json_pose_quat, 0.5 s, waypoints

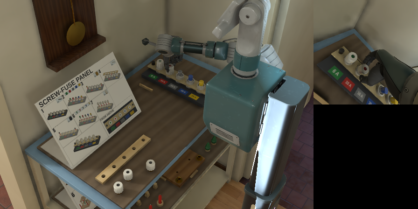R 593 -375 95, 0 0 -100, 23 -97 0, 41, tips 14 19 124, 24 75 125, 6 75 125, -10 40 66, -22 39 59. Base. Camera -354 931 1309, 46 -58 -67, -79 -62 0
{"arm": {"position": [0.593, -0.375, 0.095], "rotation": [0.002, 0.993, 0.115, -0.001], "gripper": 0.041, "thumb": [0.014, 0.019, 0.124], "index": [0.024, 0.075, 0.125], "middle": [0.006, 0.075, 0.125], "ring": [-0.010, 0.040, 0.066], "little": [-0.022, 0.039, 0.059]}, "base": [0.000, 0.000, 0.000]}

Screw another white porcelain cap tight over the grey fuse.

{"arm": {"position": [0.584, -0.353, 0.131], "rotation": [0.002, 0.988, 0.153, -0.001], "thumb": [0.015, 0.019, 0.124], "little": [-0.021, 0.039, 0.059]}}
